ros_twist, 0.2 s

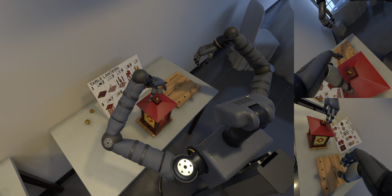R 481 -251 1144, 0 0 -100, 57 82 0, 20, tips 15 30 124, 21 64 126, 4 65 125, -12 65 121, -27 67 109. L 450 95 1108, 0 -1 -100, -22 97 -1, 96, tips 15 13 123, 24 -105 125, 6 -106 125, -10 -40 66, -22 -39 61. Base. Camera 8 435 1795, 52 -32 -79, -53 -85 0

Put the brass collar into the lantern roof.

right_twist: {linear: {x: 0.000, y: 0.000, z: 0.000}, angular: {x: 0.00, y: 0.00, z: 0.00}}
right_gripper: {position: 0.020}
right_thumb: {thumb_x: 0.000, thumb_y: 0.000, thumb_z: 0.000}
right_index: {index_x: 0.000, index_y: 0.000, index_z: 0.000}
right_middle: {middle_x: 0.000, middle_y: 0.000, middle_z: 0.000}
right_ring: {ring_x: 0.000, ring_y: 0.000, ring_z: 0.000}
right_little: {little_x: 0.000, little_y: 0.000, little_z: 0.000}
left_twist: {linear: {x: 0.000, y: 0.000, z: 0.000}, angular: {x: 0.00, y: 0.00, z: 0.00}}
left_gripper: {position: 0.096}
left_thumb: {thumb_x: 0.000, thumb_y: 0.000, thumb_z: 0.000}
left_index: {index_x: 0.000, index_y: 0.000, index_z: 0.000}
left_middle: {middle_x: 0.000, middle_y: 0.000, middle_z: 0.000}
left_ring: {ring_x: 0.000, ring_y: 0.000, ring_z: 0.000}
left_little: {little_x: 0.005, little_y: 0.004, little_z: -0.002}
cmd_vel: {linear: {x: 0.034, y: 0.000}, angular: {z: -0.01}}
